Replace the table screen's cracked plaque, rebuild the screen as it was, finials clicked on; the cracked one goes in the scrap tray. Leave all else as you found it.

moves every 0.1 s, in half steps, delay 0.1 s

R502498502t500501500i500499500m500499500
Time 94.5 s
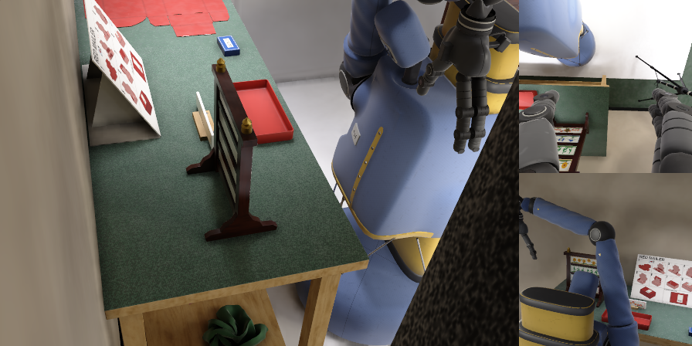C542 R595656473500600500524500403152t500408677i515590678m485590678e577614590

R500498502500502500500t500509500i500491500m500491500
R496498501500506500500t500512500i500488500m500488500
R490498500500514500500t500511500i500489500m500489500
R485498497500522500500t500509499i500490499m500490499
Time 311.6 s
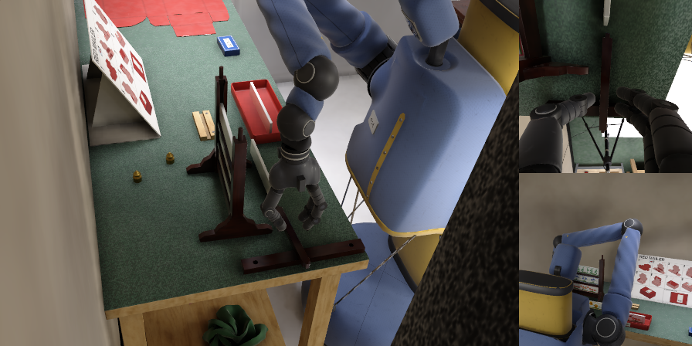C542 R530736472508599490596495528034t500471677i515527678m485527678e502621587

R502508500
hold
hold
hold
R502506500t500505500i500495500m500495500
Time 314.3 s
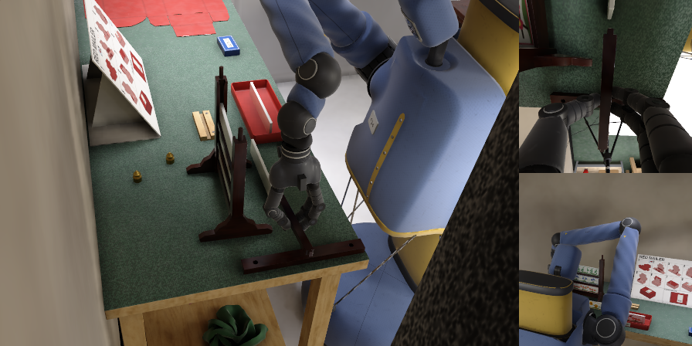C542 R530729468507599490596496528012t500482676i515516678m485516678e504619585

R488396482498502500500e539460509
R483396488e538462514
R480398494498502498500e539464516
R477400499e541462519
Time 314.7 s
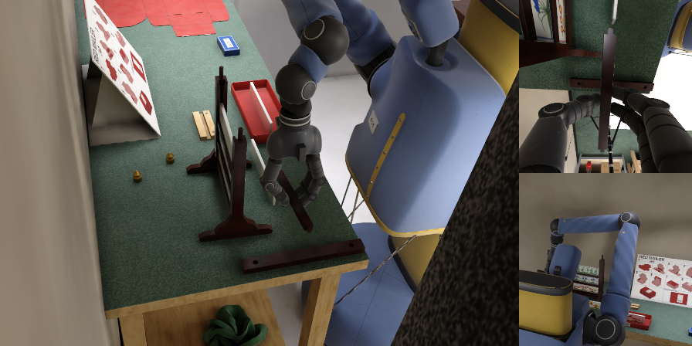C542 R526706465507599488596496527012t500482676i515516678m485516678e513610588

R473400508498502500500
R471402517
R467406524500502500500
R462410531498504498500
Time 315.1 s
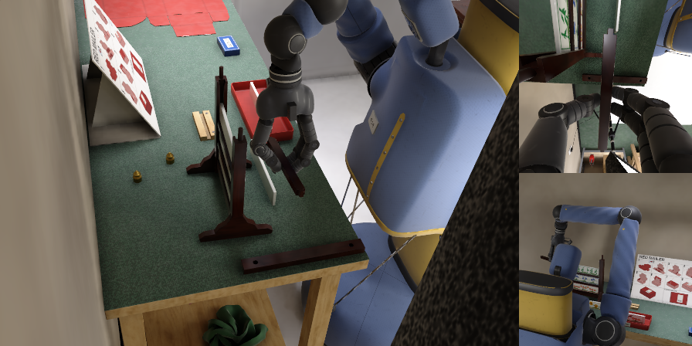C542 R519685468508599487596496526012t500482676i515516678m485516678e522602593

R456416541
R452422552
R452432558500502500500e538472542
R451442563498502500500
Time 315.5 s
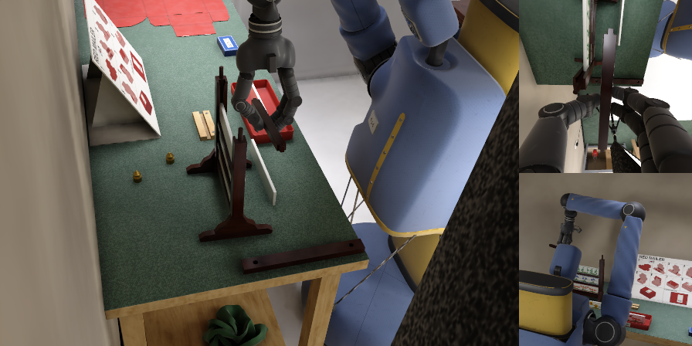C542 R509667478508599485597495525012t500482676i515516678m485516678e530595602

R447454572
R447466574500502500500
R454484568
R462500558500502502500
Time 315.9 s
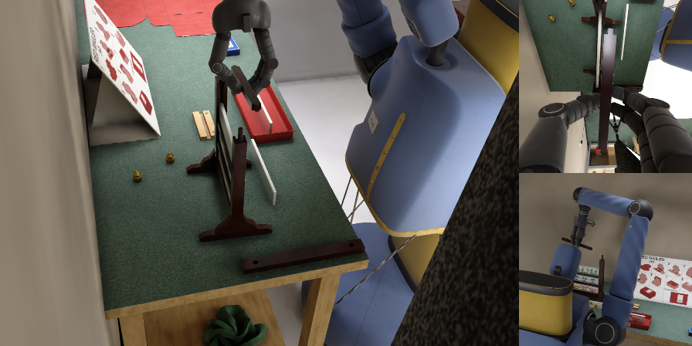C542 R497658494509598483597495523011t500482676i515516678m485516678e535591614

R473514543
R484526528
R494536512
R500538502
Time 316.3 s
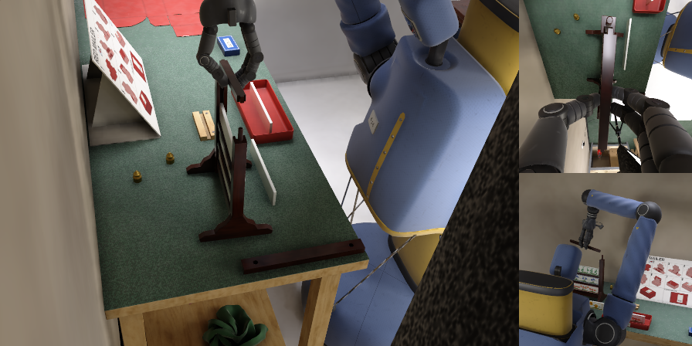C542 R491662503508598483597496523011t500482676i515516678m485516678e532593623

R503528497
R503516497
R504508499
hold
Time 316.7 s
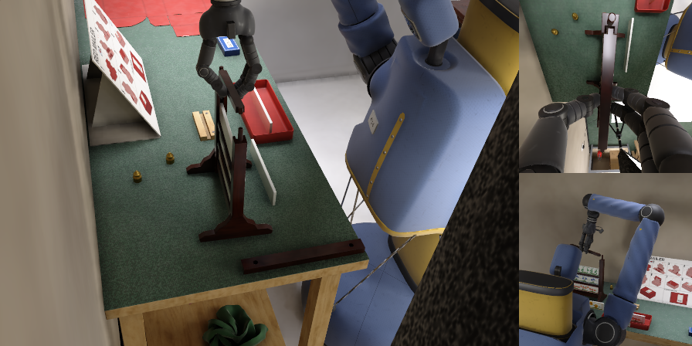C542 R491668503508598483597496523011t500482676i515516678m485516678e527595625

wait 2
R503500497
R502504498
R502506498
R502508500500502500500
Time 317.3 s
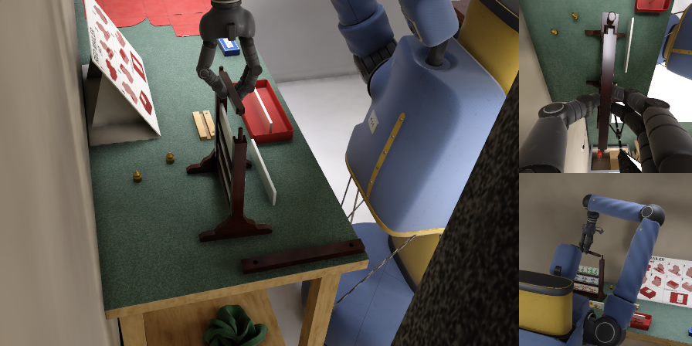C542 R491669503508598483597496523011t500482676i515516678m485516678e526596625

R502508500e498502500
R502508498502500500500e499500496
R503506497
R503508497
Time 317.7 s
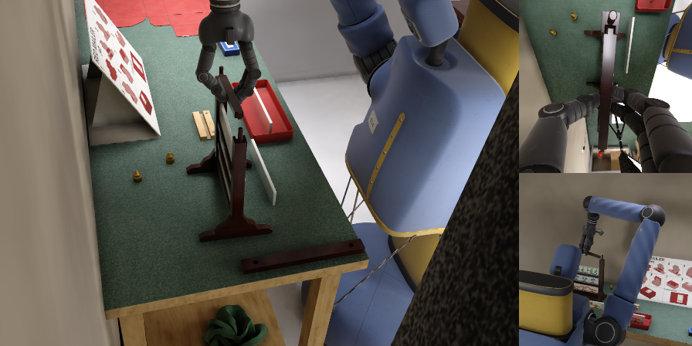C542 R491671503508598484597496522011t500482676i515516678m485516678e526596625

R502508500
R502508500
R504508499
R504508499
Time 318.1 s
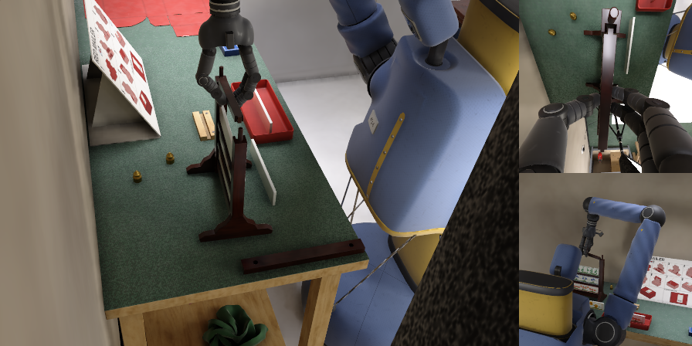C542 R491674503508598484597495522011t500482676i515516678m485516678e524597625

R502508498
R502508498
R504508499
R504508499
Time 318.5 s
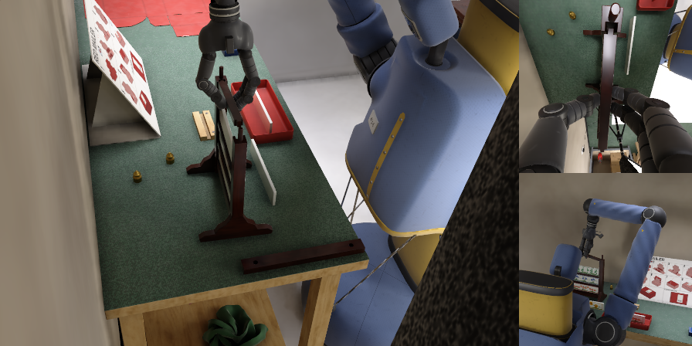C542 R491676503508598484597495522011t500482676i515516678m485516678e523598626

R503506497
R502506498
R502508500
R502510500
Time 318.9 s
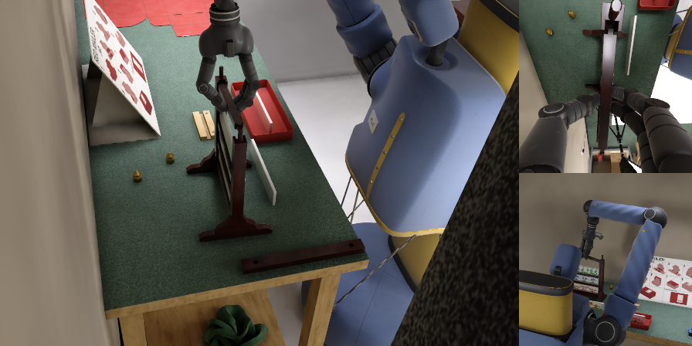C542 R491678503508598484597495522011t500482676i515516678m485516678e521599626

R503508497
R503508497
R504508499
R502508500
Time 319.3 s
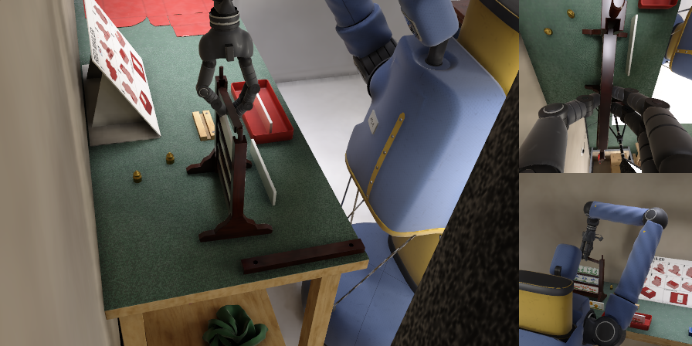C542 R491680503508598484597495522011t500482676i515516678m485516678e520600627

R502508500
R502508500
R502506498
hold
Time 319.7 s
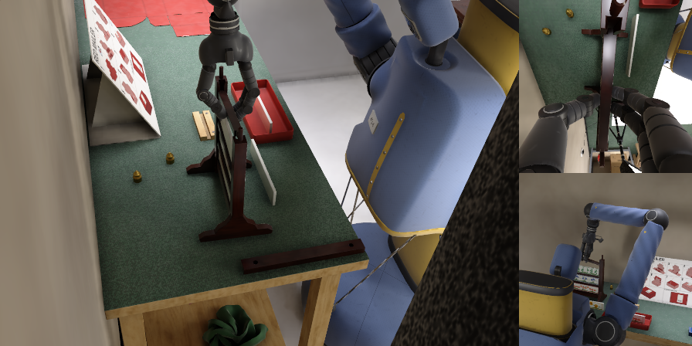C542 R491683503508598484597495522011t500482676i515516678m485516678e518601627

R504498499
hold
hold
R502504498502500502500t500525488m500480491
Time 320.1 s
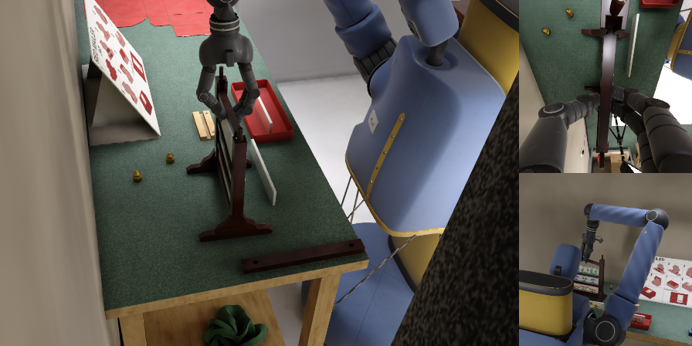C542 R491683503508598484597495522011t500482676i515516678m485516678e518602627

R502512498506500501500
R503516495513500503500
R505518495519500504500
R505516495519500504500
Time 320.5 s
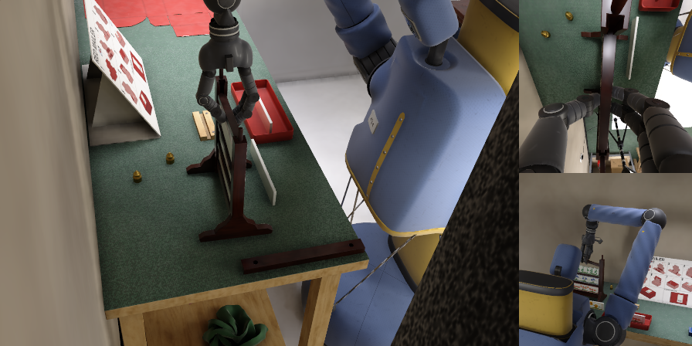C542 R491686503507599489597495522011t500482676i515516678m485516678e520600623

R503516495515500505500e532482443
R502516498511500504500
R503518497509500502500
R502516498
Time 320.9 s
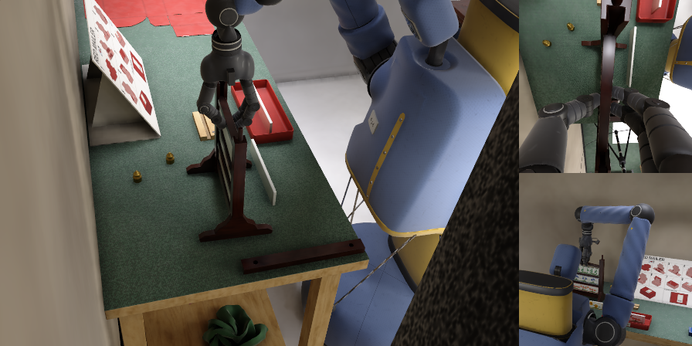C542 R491690503505600500598495521011t500482676i515516678m485516677e526596611

R503512497502500502500
R504504499
hold
hold
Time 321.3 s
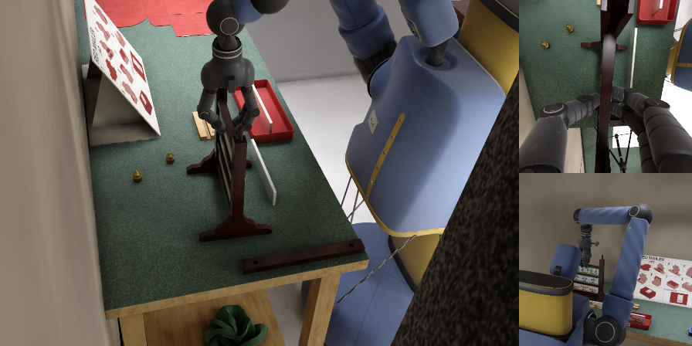C542 R491693503504600503598495521011t500482676i515516678m485516677e526597609

R503500497t500519492i500485494m500485494
Rt500507497i500495498m500495498
Rt500499500i500501500m500501500
R502498498t500498500i500502500m500502500
R502488500t500497500i500503500m500503500
R504476499t500496500i500504500m500504500
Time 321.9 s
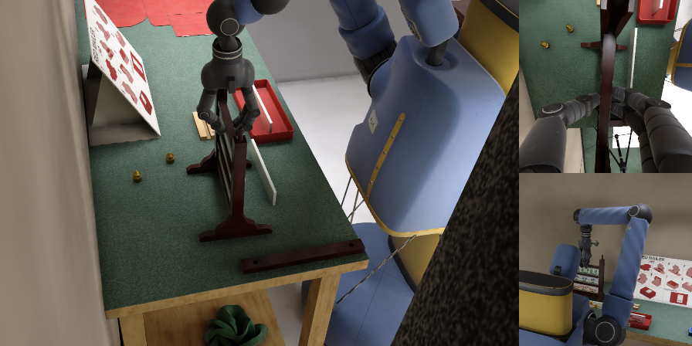C542 R491693503504600503598495521016t500480676i515518678m485518678e526597609

R504462499t500491500i500509500m500508500
R506456501t500493500
R519460510
R536472523i500502500
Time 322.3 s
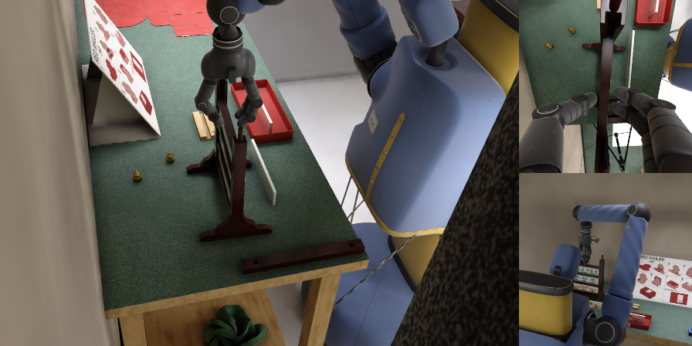C542 R491686503504600502598495521030t500473676i515525678m485525678e530594609

R554492539500498500500m500501500
R569510550500498498500e493500569
R570536554500498498500e478512575
R564560553500496498500
